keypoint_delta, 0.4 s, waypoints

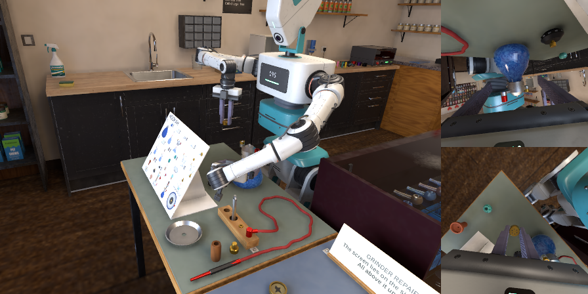R 42 475 1334, 0 100 1, 91 0 -42, 28. L 104 560 1044, 37 29 88, -92 0 38, 128. Base. Camera 687, 1 42 91, 100 -3 0

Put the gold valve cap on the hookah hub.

R551493385500499480500499519 L500500500 B500500500
